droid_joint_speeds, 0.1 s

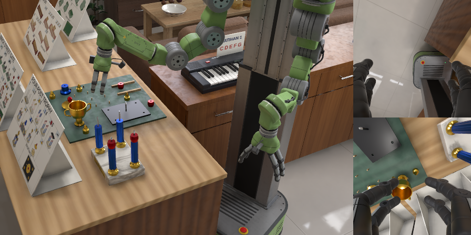R joints 36 5 42 77 124 145 47, 482 -477 982, 19 -10 -98, 76 65 8, 43, tips 18 -29 147, 18 29 147, -18 29 147, -18 -30 147. L joints 10 -34 61 87 119 149 -161, 383 251 908, 0 0 -100, 0 -100 0, 126, tips 18 74 147, 18 -74 147, -18 -74 147, -18 74 147. Torso joints 760. Base. Camera 1532 731 1956, -65 -49 -58, -63 78 4

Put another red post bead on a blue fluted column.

[0.44, 0.01, -0.09, 0.00, -0.09, -0.03, 0.23, 0.66, 0.000, 0.000, 0.000, 0.000, 0.000, 0.000, 0.000, 0.000, 0.000, 0.000, 0.000, 0.000, 0.00, 0.00, 0.00, 0.00, 0.00, 0.00, 0.00, 0.00, 0.000, 0.000, 0.000, 0.000, 0.000, 0.000, 0.000, 0.000, 0.000, 0.000, 0.000, 0.000, 0.000, 0.000, 0.000, 0.00]
